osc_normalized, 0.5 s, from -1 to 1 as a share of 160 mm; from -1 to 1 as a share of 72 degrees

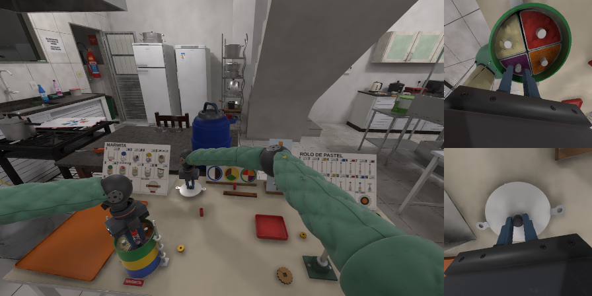R 975 -8 37, 0 0 -100, -27 -96 0, 21. L 573 182 174, -10 -10 -99, 66 -75 0, 22. Base. Camera 157 -16 712, 87 -20 -46, -22 -98 1

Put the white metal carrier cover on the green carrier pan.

[-0.360, 0.071, 0.604, -0.001, -0.002, 0.000, 1.00, 0.127, 0.196, 0.502, 0.006, -0.002, 0.000, 0.13, 0.000, 0.000, 0.000]
